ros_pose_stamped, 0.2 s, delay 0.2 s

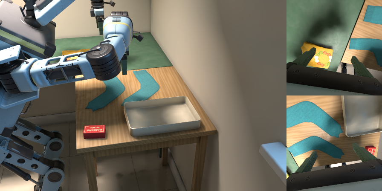R 491 -85 192, 0 0 -100, 0 -100 0, 110. L 450 360 222, 0 0 -100, 0 -100 0, 110. Base. Camera 294 -1253 756, 21 83 -52, 97 -25 0
right_pose: {position: {x: 0.4909, y: -0.0852, z: 0.1924}, orientation: {x: 1.000, y: 0.000, z: 0.000, w: 0.000}}
right_gripper: {position: 0.1100}
left_pose: {position: {x: 0.4498, y: 0.3599, z: 0.2223}, orientation: {x: 1.000, y: 0.000, z: 0.000, w: 0.000}}
left_gripper: {position: 0.1100}
base: {forward: 0.0000, left: 0.0000, turn_left: 0.000}

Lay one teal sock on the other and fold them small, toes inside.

right_pose: {position: {x: 0.4947, y: -0.0883, z: 0.1803}, orientation: {x: 0.997, y: -0.074, z: 0.000, w: 0.000}}
right_gripper: {position: 0.0700}
left_pose: {position: {x: 0.4500, y: 0.3601, z: 0.2221}, orientation: {x: 1.000, y: 0.000, z: 0.000, w: 0.000}}
left_gripper: {position: 0.0700}
